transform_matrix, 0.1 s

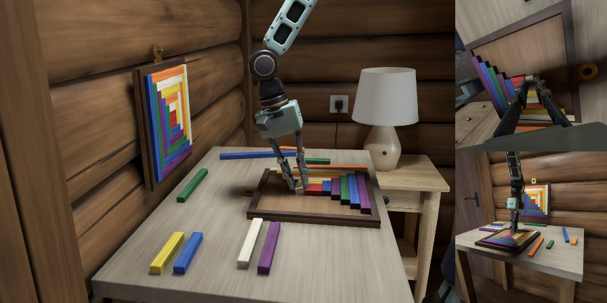R 442 -89 46, -28 0 -96, 96 1 -28, 19. Base. Camera 375 802 403, 24 -92 -30, -97 -24 -5
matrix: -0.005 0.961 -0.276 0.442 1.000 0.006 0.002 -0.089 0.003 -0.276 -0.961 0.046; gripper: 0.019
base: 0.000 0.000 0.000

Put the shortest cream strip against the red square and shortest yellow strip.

matrix: -0.006 0.961 -0.275 0.443 1.000 0.006 0.001 -0.090 0.003 -0.275 -0.961 0.046; gripper: 0.013
